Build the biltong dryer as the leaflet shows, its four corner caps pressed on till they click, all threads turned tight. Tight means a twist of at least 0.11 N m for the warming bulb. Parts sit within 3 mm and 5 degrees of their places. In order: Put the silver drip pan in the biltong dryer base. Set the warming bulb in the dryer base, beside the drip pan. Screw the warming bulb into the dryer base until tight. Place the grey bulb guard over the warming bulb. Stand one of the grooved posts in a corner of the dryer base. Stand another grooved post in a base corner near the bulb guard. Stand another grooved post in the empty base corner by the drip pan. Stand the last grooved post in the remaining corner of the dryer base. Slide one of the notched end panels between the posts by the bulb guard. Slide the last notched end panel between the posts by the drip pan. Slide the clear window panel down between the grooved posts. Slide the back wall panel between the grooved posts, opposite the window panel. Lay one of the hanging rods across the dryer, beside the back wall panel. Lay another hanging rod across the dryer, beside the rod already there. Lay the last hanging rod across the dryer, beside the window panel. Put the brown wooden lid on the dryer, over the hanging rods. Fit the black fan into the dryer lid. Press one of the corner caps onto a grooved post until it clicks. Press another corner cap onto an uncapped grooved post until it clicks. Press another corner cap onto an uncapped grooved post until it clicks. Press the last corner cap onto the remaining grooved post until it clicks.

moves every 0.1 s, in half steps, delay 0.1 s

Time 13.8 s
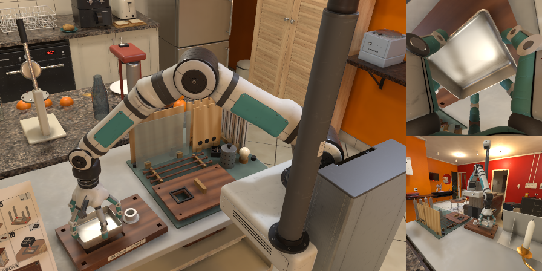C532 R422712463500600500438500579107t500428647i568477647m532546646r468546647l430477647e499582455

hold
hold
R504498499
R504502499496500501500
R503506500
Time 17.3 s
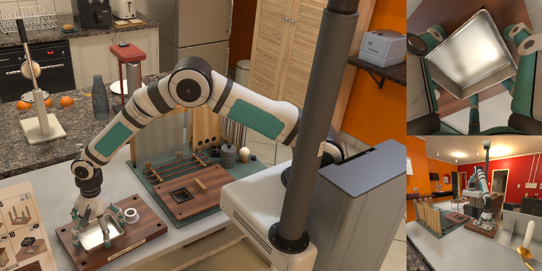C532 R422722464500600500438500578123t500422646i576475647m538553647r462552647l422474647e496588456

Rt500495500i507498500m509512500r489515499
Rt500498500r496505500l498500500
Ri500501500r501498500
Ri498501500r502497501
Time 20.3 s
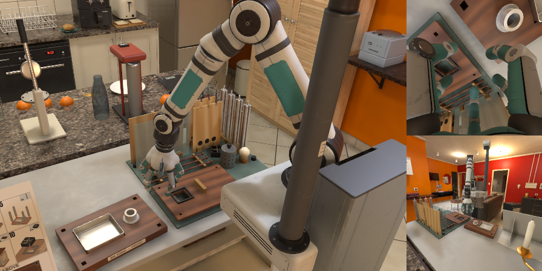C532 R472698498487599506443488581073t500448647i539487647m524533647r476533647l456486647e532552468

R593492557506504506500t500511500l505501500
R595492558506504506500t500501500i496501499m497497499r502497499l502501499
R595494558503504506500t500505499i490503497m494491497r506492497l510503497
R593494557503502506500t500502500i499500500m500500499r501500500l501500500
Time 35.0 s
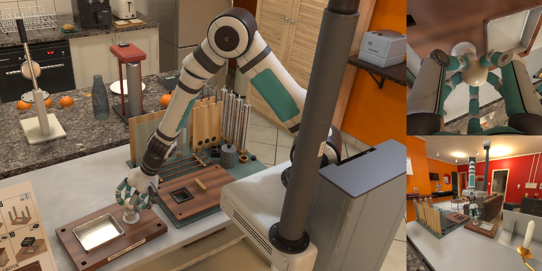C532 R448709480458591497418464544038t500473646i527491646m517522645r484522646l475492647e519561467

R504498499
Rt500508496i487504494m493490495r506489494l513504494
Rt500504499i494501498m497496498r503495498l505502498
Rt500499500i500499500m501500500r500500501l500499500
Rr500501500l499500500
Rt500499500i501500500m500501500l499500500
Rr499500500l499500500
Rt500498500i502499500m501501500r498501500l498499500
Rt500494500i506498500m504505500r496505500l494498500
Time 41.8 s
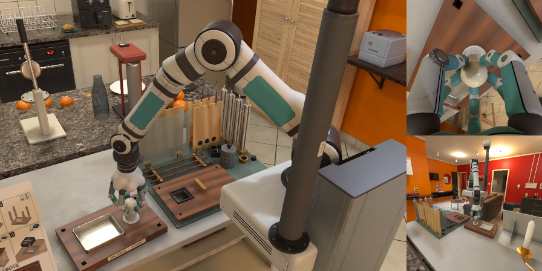C532 R447709480500600500527501404039t500472646i527491647m516522647r484522646l474492646e511568463

R503496500500604500500
R504496499500602500500
R504496499500602500500
R504496499500604500500
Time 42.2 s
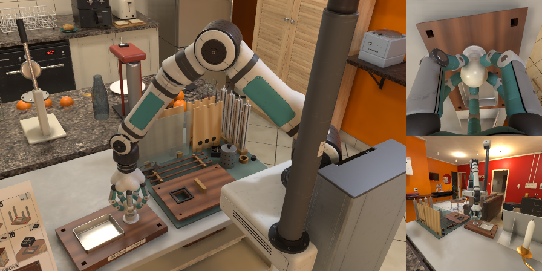C532 R447709480500600501453501412039t500472646i527491647m516522647r484522646l474492646e511568463

R504496499500604500500
R506496500500604500500
R506496500500604500500
R504496499500602500500
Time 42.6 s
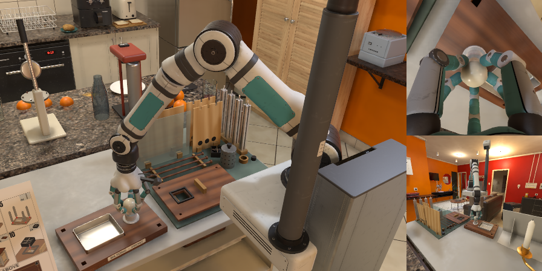C532 R447709480500600501405501470039t500472646i527491647m516522647r484522646l474492646e511568463

R504496499500602500500
R504496499499604501500
R504494499499604501500
R504494499500604500500
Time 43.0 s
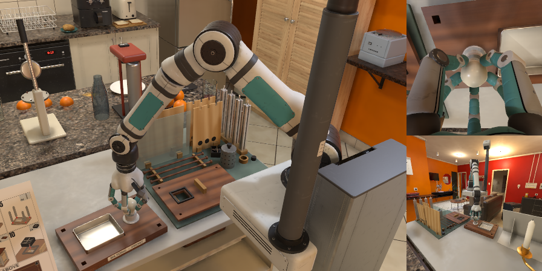C532 R447709480501600501411500545039t500472646i527491647m516522647r484522646l474492646e510568463

R504496499500604500500
R504496499499602501500
R504494499499602501500
R503494497500604500500
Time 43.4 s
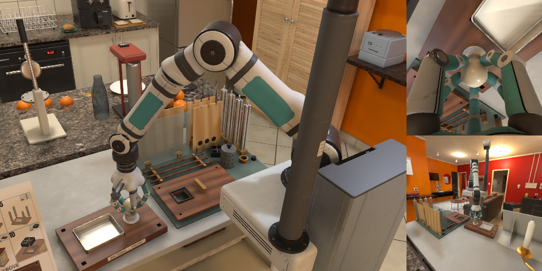C532 R447710480501600500467501594039t500472646i527491647m516522647r484522646l474492646e510568463

R503496497500604500500
R503496497500604500500
R503494497501604501500m491485493
R503494497501604501500
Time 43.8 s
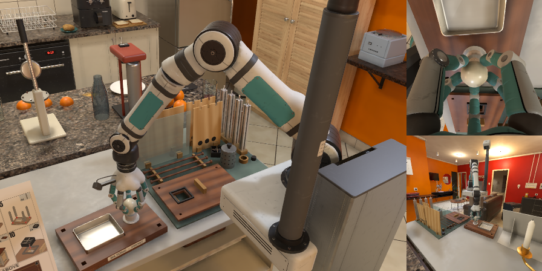C532 R447710480501600499543500590039t500472646i527491647m516522647r485522646l474492646e510568463

R503496497500602500500
R501496499499602501500
R501494499500600500500r507487494l515503493
R503494500500584500500
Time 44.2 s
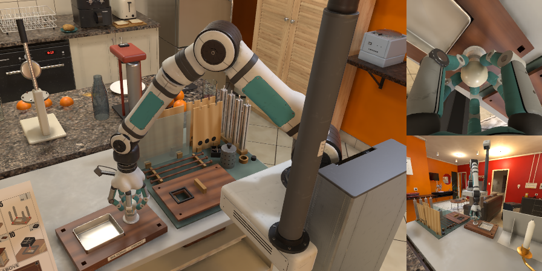C532 R447710480500600499594501535039t500472646i527491647m517522647r485522646l474492646e511568464

R501496499501564501500
R501494499501536501500
hold
hold
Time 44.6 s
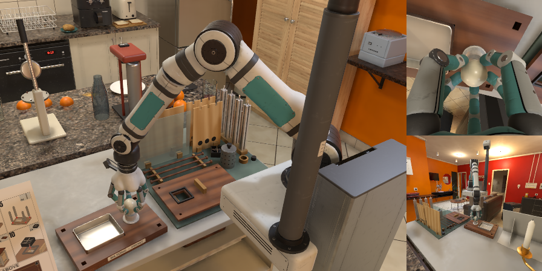C532 R447710480500600500600500497039t500471646i527491647m516522647r484522646l474491646e511568463

Rt500508496i488505494m492489494r506491495l512503495
Rt500503499i496502499m497496499r502497499l504501499
Rt500499500i500499500m501500500r500501500l499500500
Ri500499500m501500500
R503496500i501499499m500500499r500500499
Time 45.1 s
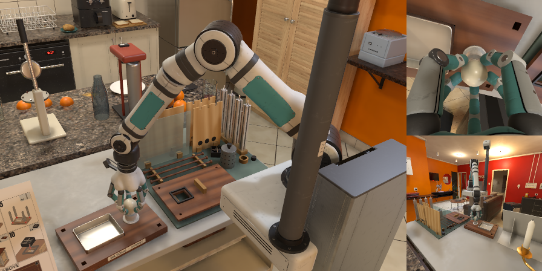C532 R447709480499600500600501497042t500470646i528491648m517523648r484523647l473491647e511568463

Rt500499500m500500499r499500499l499499499
Rt500497500i503499500m501502499r498502500l497499500
Rt500493500i506498500m505506499r495506500l493497500
Rt500495500l494498500
Rm503504500r497503500
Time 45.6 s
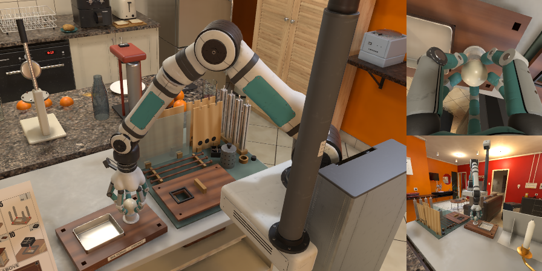C532 R447709480499600500600501497048t500467646i531490647m519526647r482526647l470490647e511568463

Ri501500500r499501500
Rm499500500
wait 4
R503498500500498500500
R503498500500480500500
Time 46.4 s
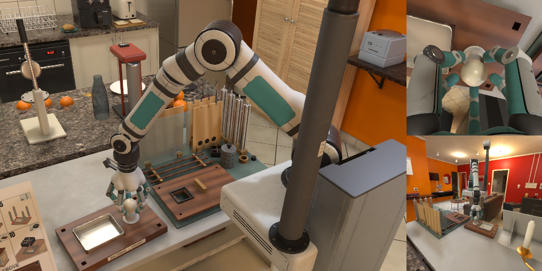C532 R447709480499600500600501497056t500464646i534489647m521529647r479529647l466489646e511568463

R503498500500458500500
R504498499500432500500
R504498499500410500500
R501498499500398500500
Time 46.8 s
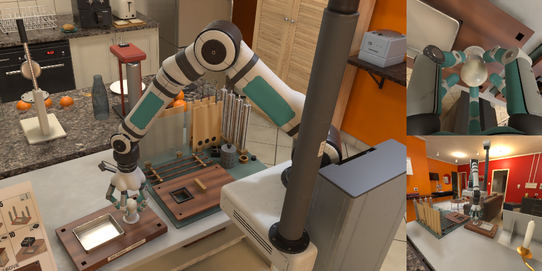C532 R447709480500600499596500527056t500464646i534489647m521529647r479529647l466489646e511568463

R501498499500396500500
R503498500500396500500
R503496500499396501500
R503496500499396501500
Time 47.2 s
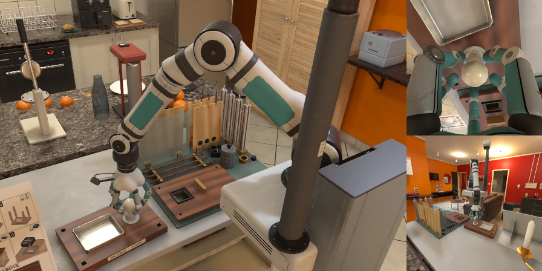C532 R447709480501600500551500586056t500464646i534489647m521529647r479529647l466489646e511568463

R503498500500396500500
R503498500500396500500
R501498499500396500500
R503498500500396500500
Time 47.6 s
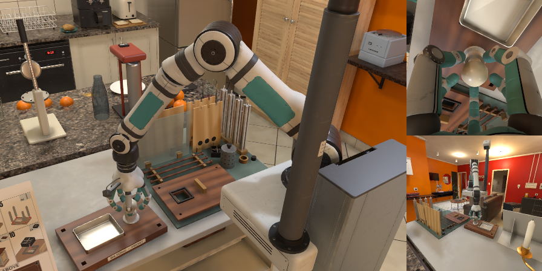C532 R447709480501600499475501597056t500464646i534489647m521529647r479529647l466489646e510568463

R504498499500396500500
R504498499500398500500
R501498499500398500500
R501498499500396500500
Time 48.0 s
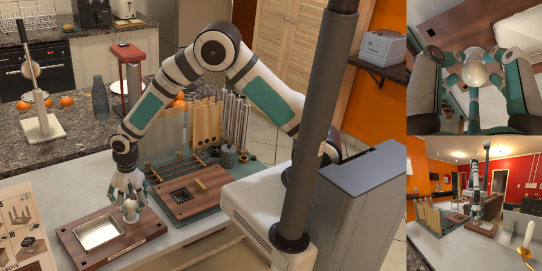C532 R447709480501600500415501552056t500464646i534489647m521529647r479529647l466489646e510568463

R503496500500396500500
R503496500500396500500
R503498500500396500500
R504498499500396500500
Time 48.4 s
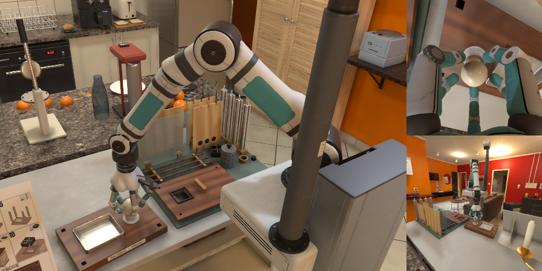C532 R447709480501600501403501477056t500464646i534489647m521529647r479529647l466489646e510568463

R504498499499396501500
R503498500499396501500
R503498500500396500500
R503498500501396501500
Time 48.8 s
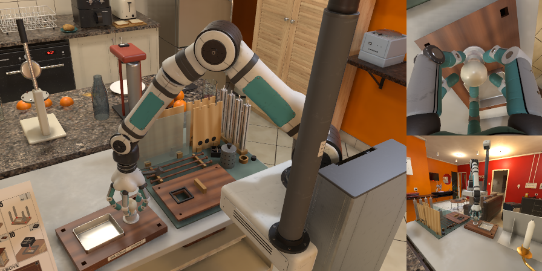C532 R447709480500600500447500415056t500464646i534489647m521529647r479529647l466489646e511568463

R503498497501396501500
R504498499500396500500
R503498500500396500500
R503498500500398500500
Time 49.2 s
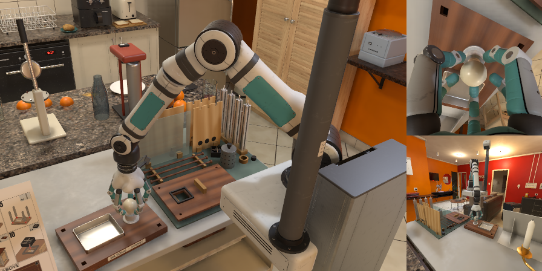C532 R447709480499600500522501402056t500464646i534489647m521529647r479529647l466489646e511568463

R503498500500400500500
R503498500500416500500
R503496500500436500500t500501500i498501500m499498500r501499500l501500500
R501496499500464500500t500505500i495502500m497495500r503496500l504501500
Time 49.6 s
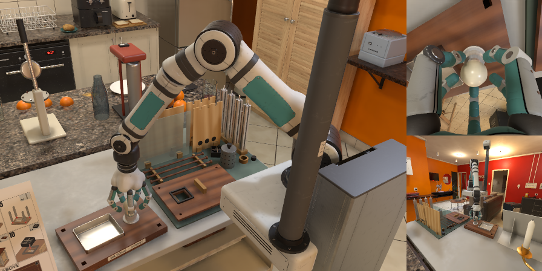C532 R447709480500600500581500441056t500464646i534489647m521529647r479529647l466489646e511568463

Ri495502500
R504498499t500505500i495502500m497495500r503496500l504501500
Rt500505500i495502500m496495500r503496500l504502500
Rt500505500i495502500r503496500l504502500
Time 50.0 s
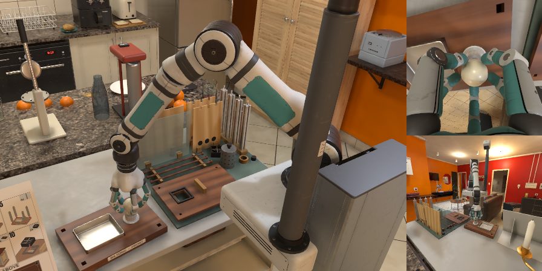C532 R447709480500600500589500454046t500469646i529491647m518525647r481525647l469490646e511568463

Rt500499500i499500499m499499499r503496500l504502500
Ri500500499r501500500l504501500
Rt500505498i494502498m496495498r503496498l503501499
Rt500510497i488504496m492490496r506492496l509503496
Rt500513495i482506493m489485493r509487493l514505493
Rt500512495i482506492m489485492r510487492l515505493
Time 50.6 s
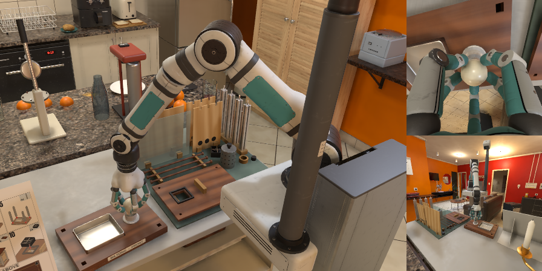C532 R447709480500600500589500454040t500471647i527491647m516522647r484522647l473491646e511568463

Rt500512495i483505492
Rm490486492
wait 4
R501500499
hold
hold
R503500497499520501500
R503500497499544501500
R503500500500570500500m490485492r508488494l514504494
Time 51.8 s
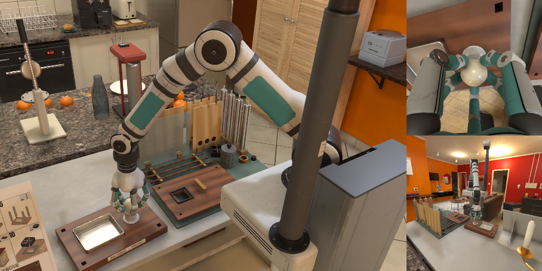C532 R447709480500600500586500449039t500472647i527492647m516522647r484522646l474492646e511568463

R501500499500592500500
R503500497500604500500
R503500500500606500500
R503500500500606500500
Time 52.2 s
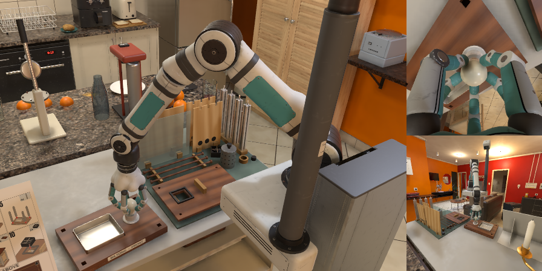C532 R447709480500600500540500408039t500472647i526492647m516522647r484522646l473491646e511568463

R503500500500604500500
R504500499500604500500
R504500499500604500500
R504500499500604500500
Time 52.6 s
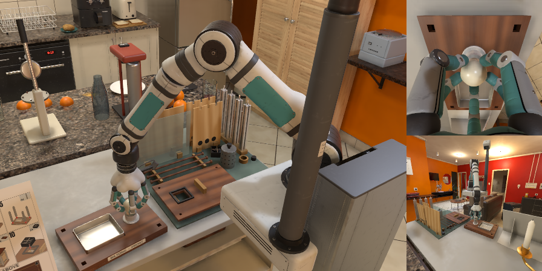C532 R447709480500600501464501407039t500472647i526492647m515522647r484522646l473491646e511568463

R504500499500604500500
R504500499500606500500
R504500499500606500500
R504500499500604500500
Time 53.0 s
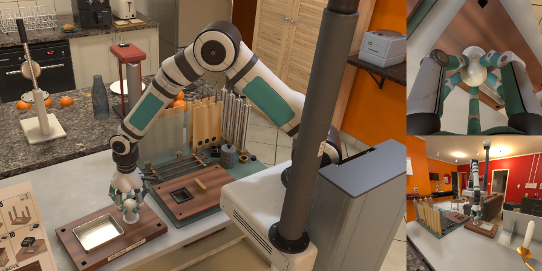C532 R447710480500600501408501460039t500472647i526492647m515522647r484522646l473491646e510568463

R504500499500604500500
R504500499500604500500
R504500499500604500500
R504500499500604500500
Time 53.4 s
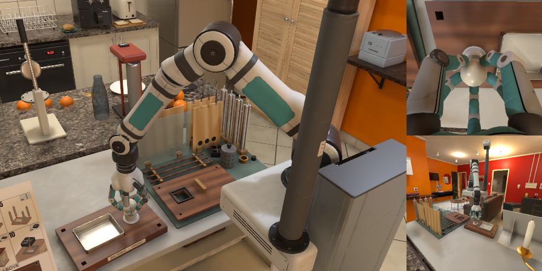C532 R447710480501600500407500536039t500472647i526492647m515522647r484522647l473492646e510568463

R504500499500606500500
R504500499500606500500
R506500497500604500500
R506500497500604500500
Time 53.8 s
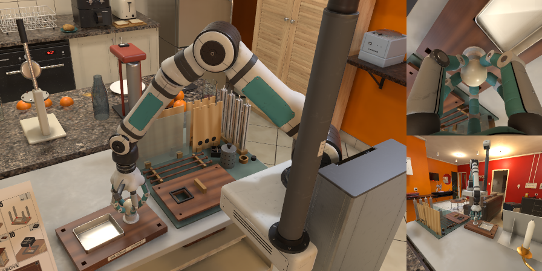C532 R447710480501600500459500591039t500472647i526492647m515522647r484522647l473492646e510569463

R506500497499604501500
R504500499499604501500
R504500499500606500500
R503500497500606500500t499512495i483504492m490485491l513505494
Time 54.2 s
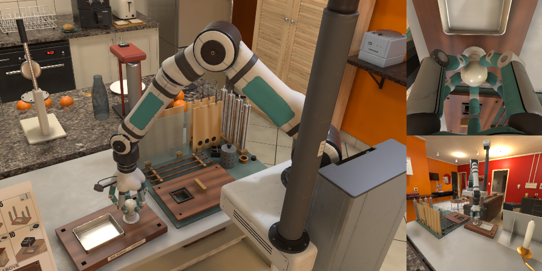C532 R447710480500600499535501594039t500472647i526492647m515522647r484522647l473492646e510568463

R503500497500604500500
R503500497500604500500
R503500497500600500500
R503500497499584501500
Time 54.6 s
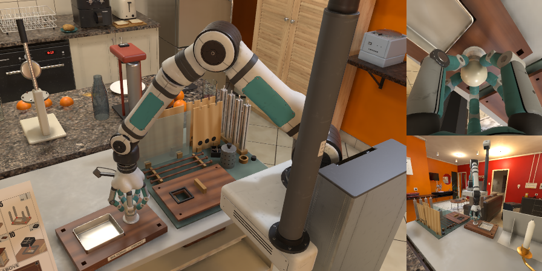C532 R447710480500600500591500542039t500472647i526492647m516522647r484522647l473492646e510568463

R503500497499564501500
R503500497500536500500
hold
hold
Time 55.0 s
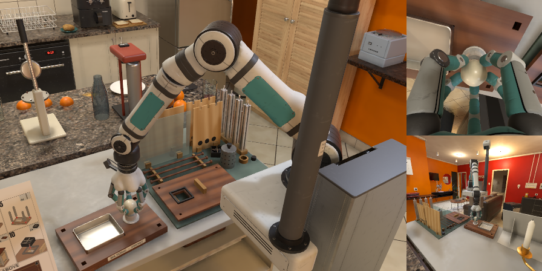C532 R447710480499600499600500495039t500472647i526492647m516522647r484522647l473492646e510568463

hold
R503498500500500500500
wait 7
Rt499508497i488504495m492489495r506491496l510502496
Rt500502499i496501499m498497499r502497499l503501499
R503498497t500499500i501500500m501500500r500501500l499500500
hold
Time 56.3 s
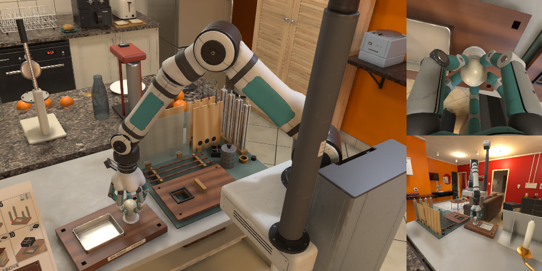C532 R447710480500600500600500494041t500471647i527491647m516523647r483523647l472492647e510568463

Rm500500499r499501500l499500500
Rt500499500i500500499m500501500l499500500
Rt500497500i502499500m501503500r498503500l497499500
Rt500493500i507497500m504506500r496505500l494498500
Ri507497500l495498500
Rt500497500i504498500
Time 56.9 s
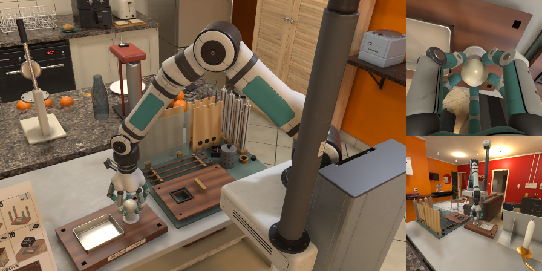C532 R447710480500600500600500494051t500465647i532490647m519527647r481527647l468490647e510568463

R503498500m501501500
hold
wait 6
R503498500500494500500
R503498500500478500500
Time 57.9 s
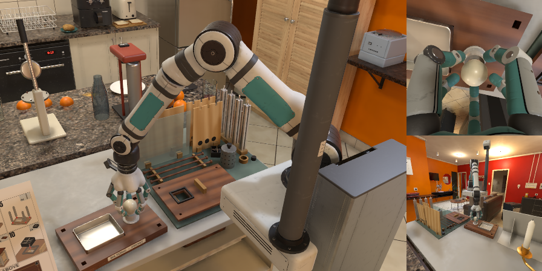C532 R447710480500600500600500494056t500464647i535488647m521529647r479529647l466489647e510568463

R503498500500456500500
R504498499499428501500
R504498499499406501500
R503498500500398500500
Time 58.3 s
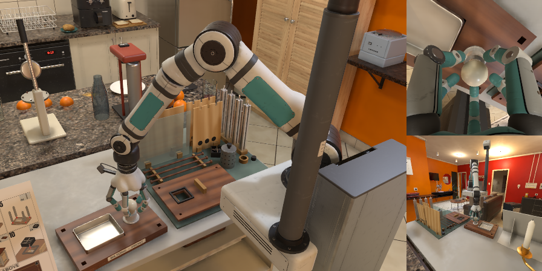C532 R447710480500600499594501535056t500464647i535488647m521529647r479529647l466489647e510568464

R501498499500396500500
R501498499500396500500
R503498500500396500500
R503498500500396500500
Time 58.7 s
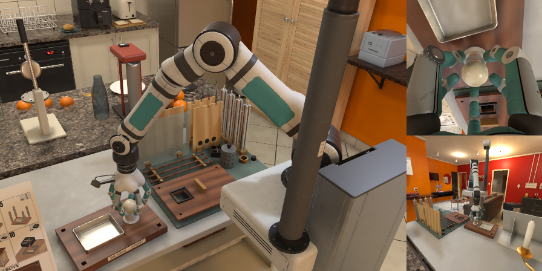C532 R447710480501600499542500591056t500464647i535488647m521529647r479529647l466489647e510569463

R503498500499396501500
R501498499499396501500
R503498500500396500500
R503498500500396500500
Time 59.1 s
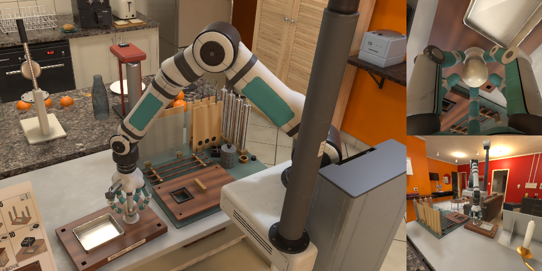C532 R447710480501600499466501594056t500464647i535488647m521529647r479529647l466489647e510569463

R501498499500396500500
R501498499500396500500
R504498499500396500500
R504498499499396501500
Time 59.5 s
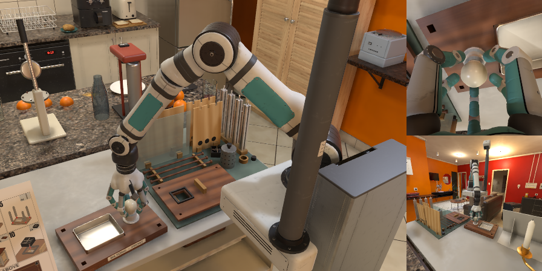C532 R447710480501600500410501543056t500464647i535488647m521529647r479529647l466489647e510569463

R503496500499394501500
R503496500500396500500
R504498499501396501500
R504498499501396501500
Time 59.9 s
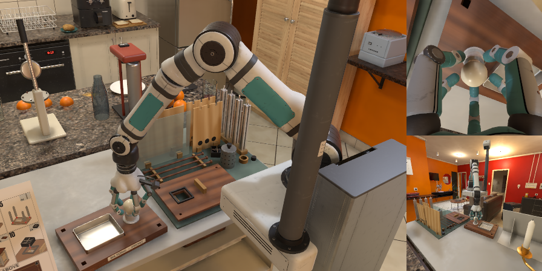C532 R447710480501600500406501467056t500464647i535488647m521529647r479529647l466489647e510569463

R503498500500396500500
R501498499500396500500
R503498500500396500500
R503498500500396500500
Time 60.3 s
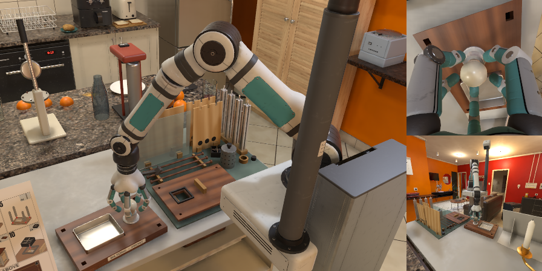C532 R447710480500600501456500410056t500464647i535488647m521529647r479529647l466489647e510568463

R503498500500396500500
R504498499501394501500
R504496499501394501500
R503496500500396500500
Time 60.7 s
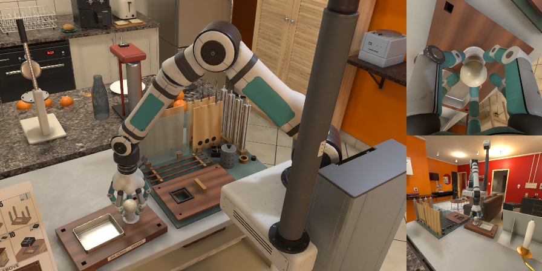C532 R447710480499600501533501406056t500464647i535488647m521529647r479529647l466489647e510568463

R501498499500402500500
R503498500500418500500
R503498500500438500500t500503500i497501500m499497500r502498500l502500500
R503498500500468500500t500506500i494502500m497495500r504495500l505501500
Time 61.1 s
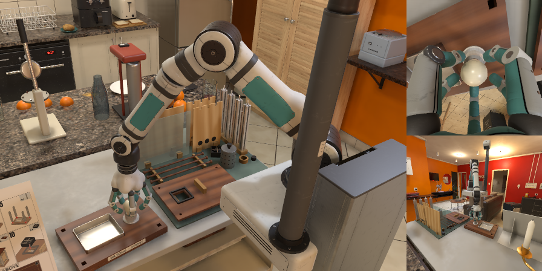C532 R447710480500600500584500446056t500464647i535488647m521529647r479529647l466489647e510568463

R503498500500490500500t500506500
Rt500506500i494502500m497495500r503495500l505502500
Rt500506500i494502500m497495500r504495500l505502500
Rt500501500i494502500m496495500r504495500l505502500
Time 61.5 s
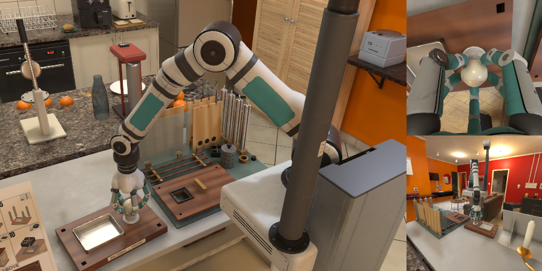C532 R447710480500600500589500454043t500471647i528490647m518524647r483524647l471491647e510568463

Ri499501499m499499499r501499499l502501499
Rt500508497i491503496m494493496r506492496l508502497
Rt500514494i484506492m490487492r510486492l515505493
Rt500517492i479507489m487483490r513482489l520506490
Rm488483490
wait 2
R504498499499520501500
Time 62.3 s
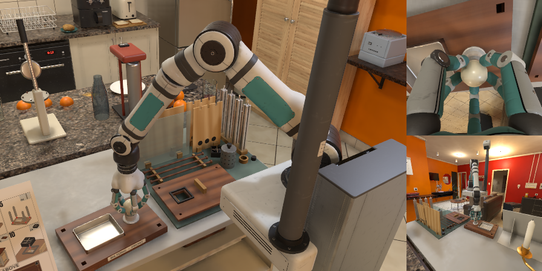C532 R447710480500600500589500454039t500473647i526491647m516522647r484522647l474492646e510568463

R504498499499544501500
R504498499500570500500
R503498497500588500500
R503498497500598500500
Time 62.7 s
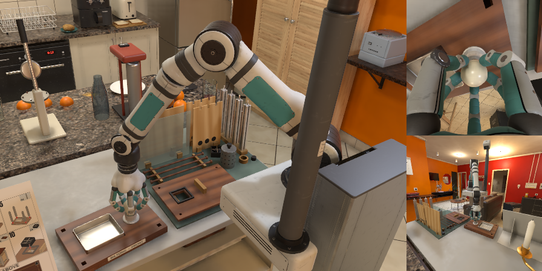C532 R447710480499600500571500430039t500472647i526491647m516522646r484522647l474492646e510568463

R504498499500602500500
R504498499500604500500
R504498499500604500500
R504498499500606500500
